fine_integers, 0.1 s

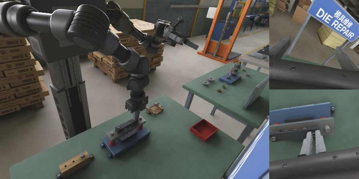R 495 41 133, 0 0 -100, 8 100 0, 9. L 577 273 485, 92 -39 -7, -35 -87 34, 110. Base. Camera 828 -402 670, -52 65 -55, 75 66 6
49530,4068,13318,1258,31360,55,877,57673,27301,48472,19908,-598,17264,11000,0,0,0

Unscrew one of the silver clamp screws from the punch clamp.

49447,4092,13401,4664,31035,45,1877,57601,27303,48511,19904,-601,17273,11000,-24,0,-7
